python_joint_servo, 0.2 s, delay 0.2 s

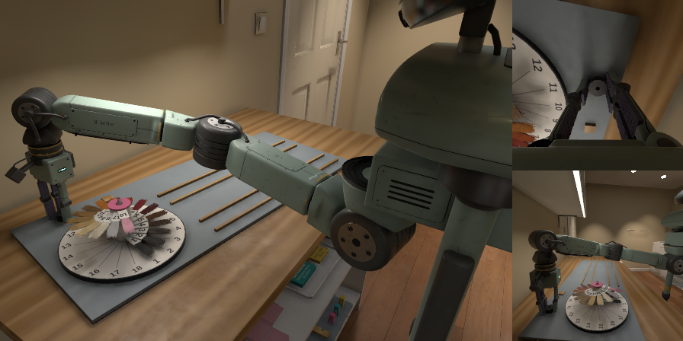R joints 11 99 -82 52 -88 102 -48, 868 174 29, 0 -1 -100, 100 -1 0, 28. Torso joints 575. Base. Camera 120 564 518, 46 -76 -45, -85 -53 3
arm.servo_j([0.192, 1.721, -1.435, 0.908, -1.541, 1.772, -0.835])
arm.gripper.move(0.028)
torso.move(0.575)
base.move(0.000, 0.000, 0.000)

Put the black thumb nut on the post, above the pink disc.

arm.servo_j([0.192, 1.726, -1.433, 0.907, -1.539, 1.777, -0.839])
arm.gripper.move(0.000)
